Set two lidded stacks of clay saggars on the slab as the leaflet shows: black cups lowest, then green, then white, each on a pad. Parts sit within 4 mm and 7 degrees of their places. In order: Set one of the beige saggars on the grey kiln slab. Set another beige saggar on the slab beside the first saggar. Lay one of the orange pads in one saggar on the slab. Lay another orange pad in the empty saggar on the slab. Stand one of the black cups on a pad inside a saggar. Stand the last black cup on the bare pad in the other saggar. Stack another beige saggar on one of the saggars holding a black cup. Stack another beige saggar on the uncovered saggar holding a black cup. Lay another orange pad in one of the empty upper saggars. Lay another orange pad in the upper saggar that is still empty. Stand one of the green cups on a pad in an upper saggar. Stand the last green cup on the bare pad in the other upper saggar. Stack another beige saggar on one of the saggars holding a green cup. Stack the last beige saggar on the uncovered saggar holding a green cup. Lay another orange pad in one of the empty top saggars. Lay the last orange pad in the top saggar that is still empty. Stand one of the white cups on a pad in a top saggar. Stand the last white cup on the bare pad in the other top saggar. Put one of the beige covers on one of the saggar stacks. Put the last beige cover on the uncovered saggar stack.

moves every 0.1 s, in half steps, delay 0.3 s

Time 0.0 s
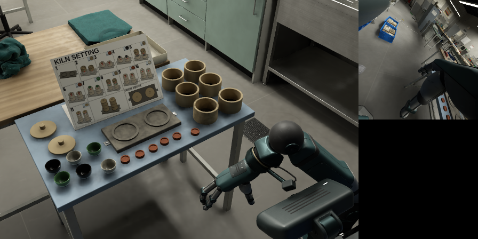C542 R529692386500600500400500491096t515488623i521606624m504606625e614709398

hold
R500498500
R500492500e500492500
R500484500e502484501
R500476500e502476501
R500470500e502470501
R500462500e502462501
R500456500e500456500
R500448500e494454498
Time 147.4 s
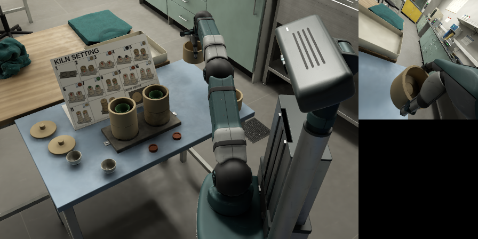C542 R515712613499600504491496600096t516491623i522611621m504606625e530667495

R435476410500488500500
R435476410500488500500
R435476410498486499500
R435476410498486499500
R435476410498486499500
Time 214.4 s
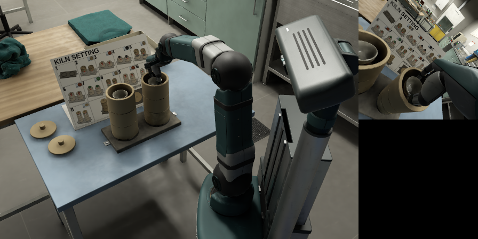C542 R474701534500600500454500589030t515515624i515577625m506545563e530625434

R500492500
R500488500
R500486500t500498500
R500482500t500499500m500499503
R500480500t500501500m500499507
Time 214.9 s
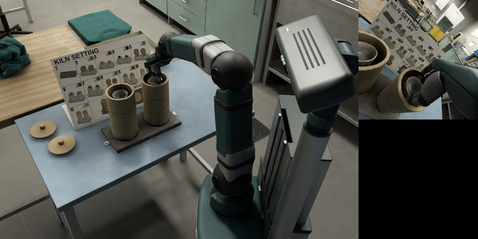C542 R474700534500600500454500589034t515513624i515579625m506545563e530625434

R500480500t500501500m500499509
R502474501m500499507
R502470501m500500505
R500476500
R500486500
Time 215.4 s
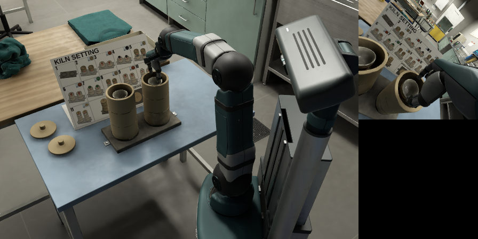C542 R474696534500600500454500589035t515512624i515581625m506543569e530624433

R500494500m500500501
hold
hold
R498490499t500506500i500495500
R496480499t500510500
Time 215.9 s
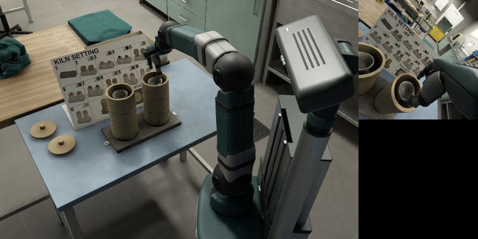C542 R474691534500600500454500589035t515512624i515581625m506543574e531624432

R489464495500498500500t500505500i500495500
R478456490500494500500t500504500i500495500
R457464482500490500500t500503500i500495500
R436482475500486500500
R416504467500482500500
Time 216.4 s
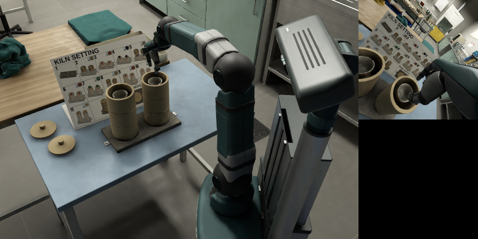C542 R473685533500600500453500588025t515519624i515576625m506543574e531624432

R403516462500478500500t500503499i500495499
R395522458500478500500t500499500i500499500
R393524457499478502500t500500501
R393524457499478502500t500499500
R394524455499478502500i500501500
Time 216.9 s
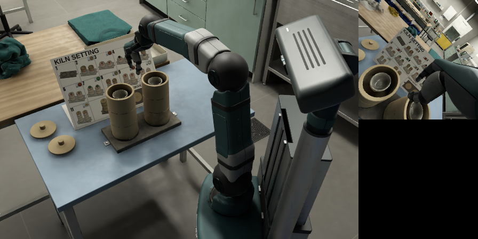C542 R454684526500600500440500580019t515523624i515570625m506543574e528625433

R394524455499480502500
R394524455499480502500
R393522457499480502500
R393522457499482502500
R396524456499482502500
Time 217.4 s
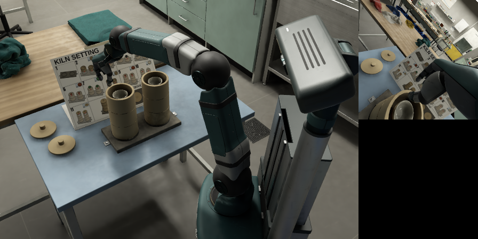C542 R427690516500600500426500568020t515522624i515571625m506543574e517628439

R396524456499482502500
R396524456499484502500
R400526457499486502500
R413536462499488502500
R427550470501490502500
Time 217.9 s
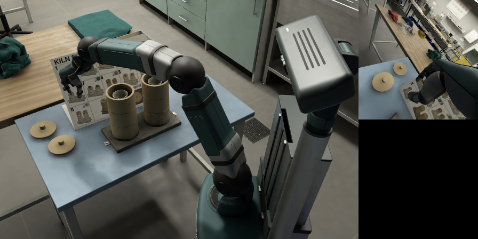C542 R403695506500600500417500556020t515522624i515571625m506543574e502634444

R451574481502492501500
R474592487
R491600494
R499596498
R500586500
